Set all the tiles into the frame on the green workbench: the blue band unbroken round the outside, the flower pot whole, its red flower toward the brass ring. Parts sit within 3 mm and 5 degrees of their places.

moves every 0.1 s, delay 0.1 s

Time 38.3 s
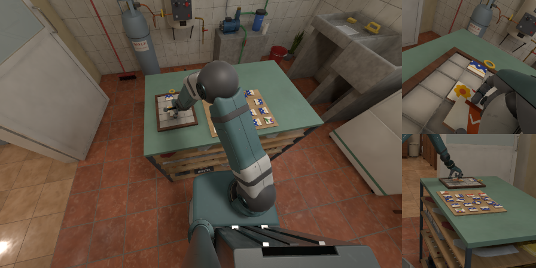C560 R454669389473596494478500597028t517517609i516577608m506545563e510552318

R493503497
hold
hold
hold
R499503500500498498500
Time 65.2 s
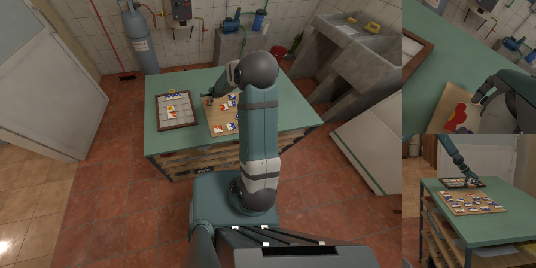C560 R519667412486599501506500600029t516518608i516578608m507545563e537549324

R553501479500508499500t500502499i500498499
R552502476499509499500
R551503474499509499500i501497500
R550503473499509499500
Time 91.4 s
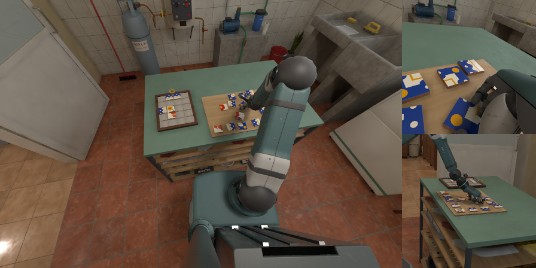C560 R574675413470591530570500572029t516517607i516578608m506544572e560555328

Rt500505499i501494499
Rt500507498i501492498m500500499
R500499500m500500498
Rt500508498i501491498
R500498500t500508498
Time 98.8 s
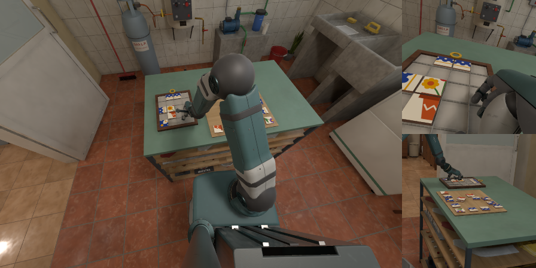C560 R476667389452587508513498599032t516514609i516580610m506544573e520547317

R556499513501515504500
R556500510502515504500
R557499509502515504500
R557500506502515504500
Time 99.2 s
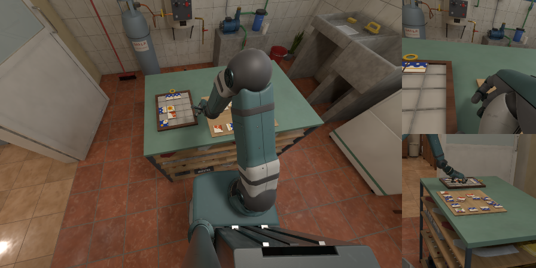C560 R495666394449584519532498595032t516514609i516580610m506544574e527546318

R557500503502515504500
R557500501503515504500
R557501498503515503500
R557502495503515504500
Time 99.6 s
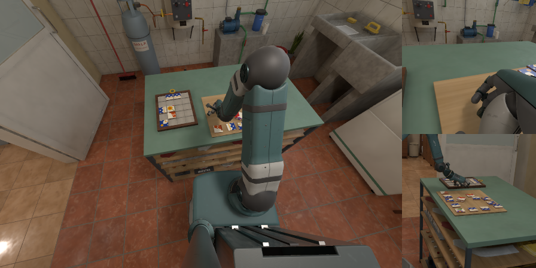C560 R521666396450579534554497584032t516514609i516580610m506544574e539545320

R557502493503515504500
R557501491503516504500
R556501489503516504500
R555502486503516503500
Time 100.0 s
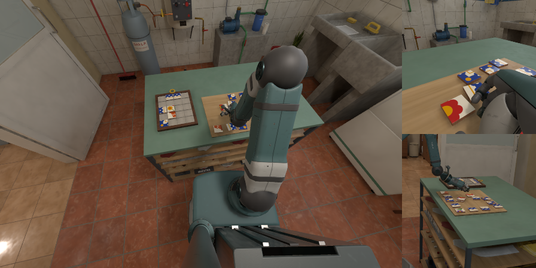C560 R544666394454575548571498570032t516514609i516580610m506544574e548546320

R555503483504516503500
R554503480504516503500
R552504478504516503500
R550505476504515503500
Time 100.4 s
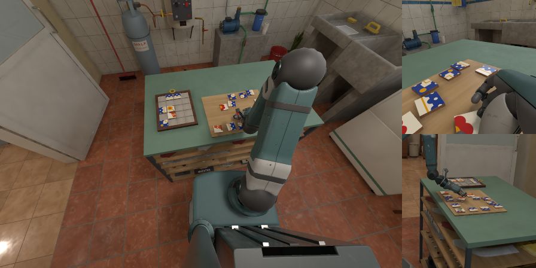C560 R566667387463570561585499553032t516514609i516580610m506544574e559547320

R547505476504515503500
R539505478504513502500
R530506481503510501500
R520506487502507501500
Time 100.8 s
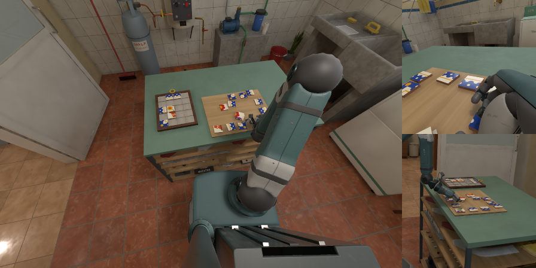C560 R583669379473565572594500535032t516514609i516580610m506544574e568550320

R513505492
R506503496500502500500
hold
R501500500
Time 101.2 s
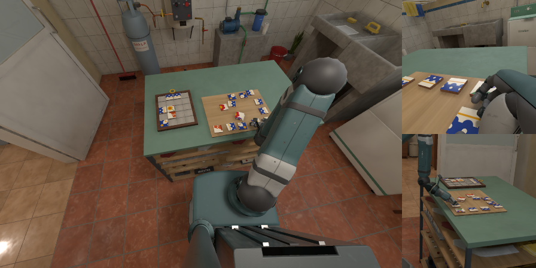C560 R588671376477563574595500530032t516514609i516580610m506544574e570552321

hold
hold
hold
R500504501
R500509503501500500500
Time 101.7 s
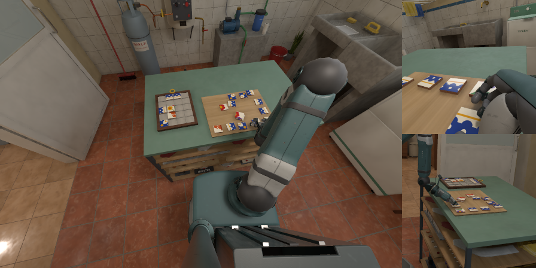C560 R588671376477564574595500530032t516514609i516580610m506544574e571552321

R499511502
R499509501
R500505500
hold
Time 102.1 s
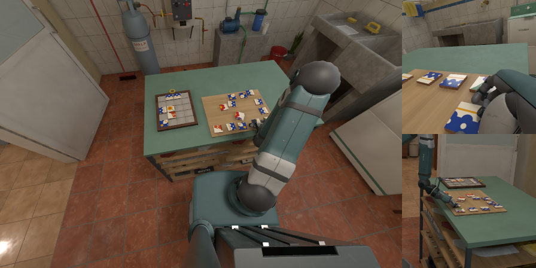C560 R588674377477563574595500530032t516514609i516580610m506543574e572556324

hold
Rt500502499i500499500
Rt500506499i500494499m500500499
Rt501514497i502486496m500500497
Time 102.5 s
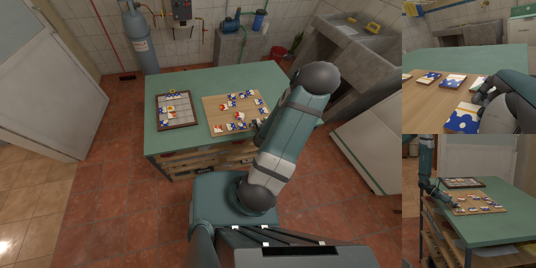C560 R588674377477563574595499530030t516516608i516578610m506543574e572556324

Rt501521495i503480493
R499502500499500500500m501500497
R499502501496498499500t501521494i503480492m501500497
R499502501493497498500t501522494m500500497
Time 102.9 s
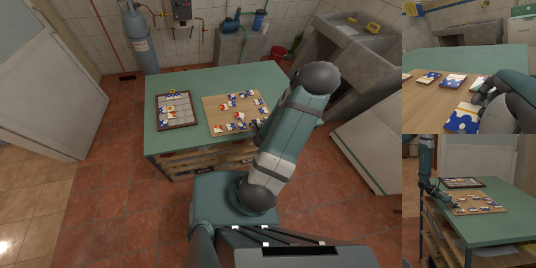C560 R588675377477565572595499531028t516517609i516577609m506544570e572555323

R499501501490495497500t501522493m500500497
R499501502487493496500m500500497
R499501502486492495500
R499501501486491494500m500500497
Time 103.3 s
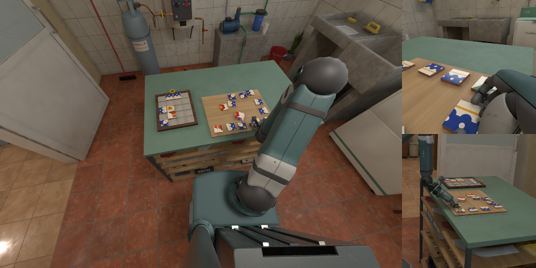C560 R588675377475577559592500540028t518517609i516577609m506544566e569550319

R499501501487490494500
R499501502488490494500
R499501501488489494500t499522493m500501498
R499502501488488493500
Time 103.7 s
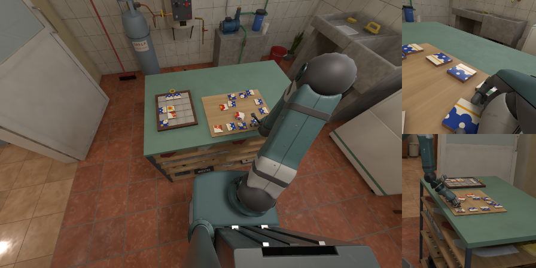C560 R588675377475588541585500552028t518517609i516577609m506544564e567546315

R499502501489488493500
R499502501490488493500
R499502501491488493500
R499502501492488493500
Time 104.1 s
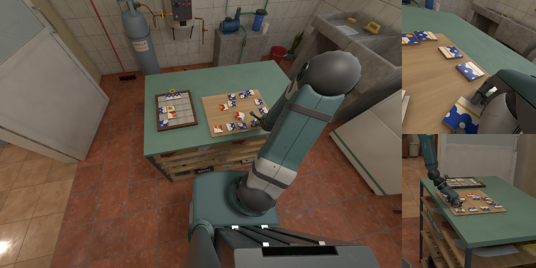C560 R588675376479595524575500566029t518517609i516577609m506545563e566544314

R498502501494489494500
R498502501495491495500t497520493i503481493
R499501500497495497500t497517495i503484495
R500500500t498512497i502488497
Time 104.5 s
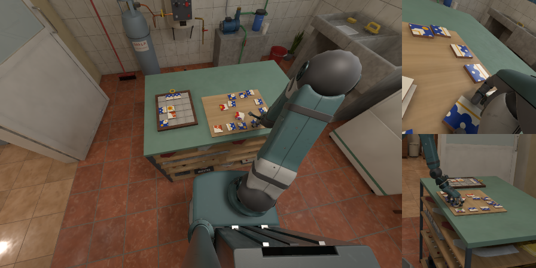C560 R588675376483597516567500574029t517517609i516577609m506545563e566544313

R500499499t500504499i500496499
R499497500t502500500i499500500
R499497500
hold
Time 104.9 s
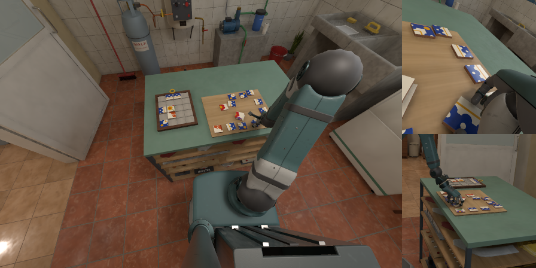C560 R588674376483597515567500574029t518517609i516577609m506545563e565543312

R500502500
R500504500t499499500i500501500m500499505
Rt498498500i500502500m500499507
R500502500
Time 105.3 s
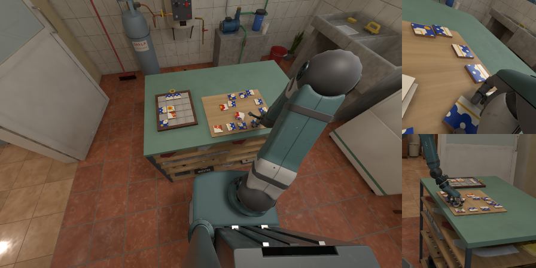C560 R588675376483597515567500574029t518516609i516578609m506544567e565544313

Rt499502498i500502500m500500507
hold
Rm500500504
Rt499502500i500495499m500500501
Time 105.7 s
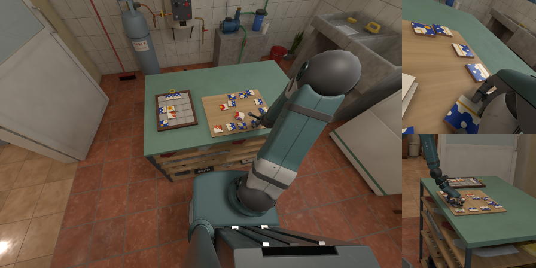C560 R588675376483597515567500574029t517517607i516580609m506543574e566544313

Rm500500499
Rt500504499i501493497m500500497
Ri501496498
hold
Rt500505499m500500499
Rt500505499i500495499
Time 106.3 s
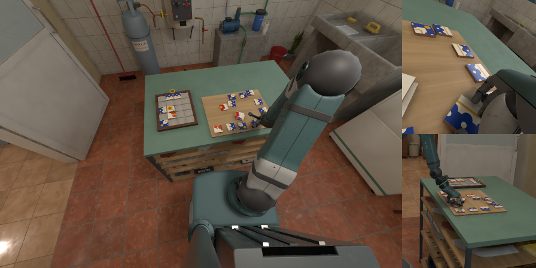C560 R588675376483597515567500574028t516517607i516578608m506543571e565544313

Rt500506498i500494498m500500499
R500499500
Rt500508498i501492498m500500499
R500498500
R500498500
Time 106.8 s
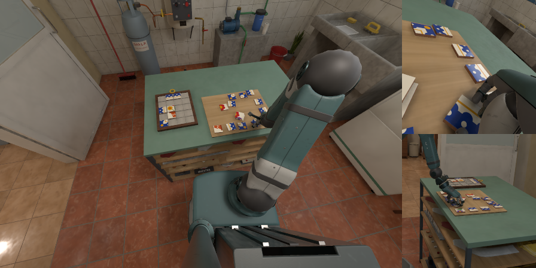C560 R588675376483597515567500574028t517518607i516578608m506543570e565544313

R500496500t500509498i501490498m500500499
R497492502500499500500
R492488505500497500500t501510497i502489497m500500499
R479487512500494500500
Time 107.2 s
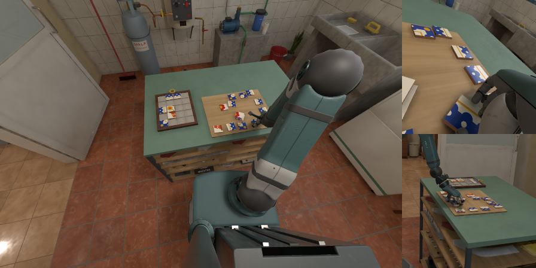C560 R588673376483597515567500575028t516518607i516578608m506543569e565543312

R465490519500491500500t501511497i502487496m500500499
R454494524500488500500
R448496524500487500500t500512496i502486495m500500499
R445496521500487501500
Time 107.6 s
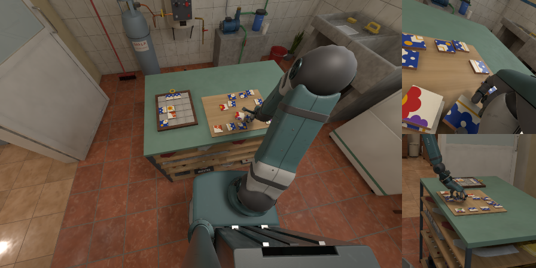C560 R573669384482598512555500583028t517518607i516578608m506544568e556541313

R443496519500487501500t500513496i502485495m500501499
R441498517500487501500
R441499514501487501500t499515495i502484494m500500499
R440499511501487501500
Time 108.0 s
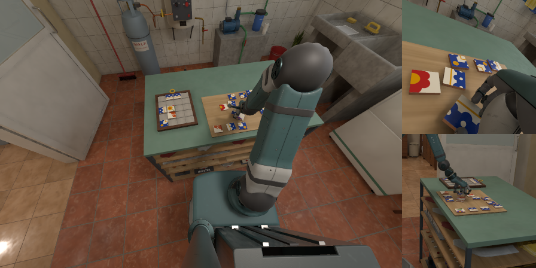C560 R550668391479597509539500592028t517518607i516578608m506544567e547542315

R440499508500487501500t500516495i503483494m500500499
R439499505500487501500
R439499503500487501500t500517494i503482493m500500499
R440500499500488501500
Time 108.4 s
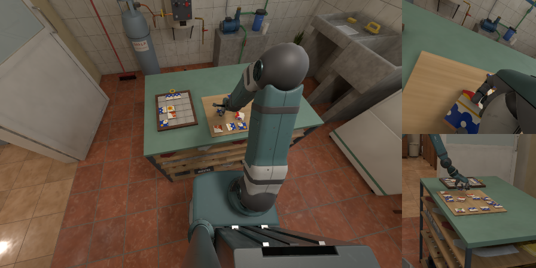C560 R526668394478597505521500598028t517518608i516578608m506544566e538543316

R440500497500488501500t501518494i503481493m500500499
R440500494500488501500
R439500491500487501500t500519493i503479492
R440501488500488501500
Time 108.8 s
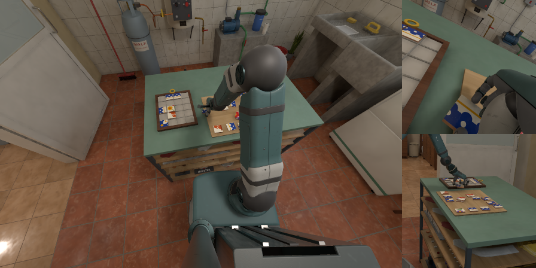C560 R502668393477597501504500600028t517518608i516578608m506544565e528544316

R442501486500488501500t500520492m500501499
R443501483500488501500t501521492i504478492
R443501480500488501500
R445502479500488501500t500522491i504476490m500500499
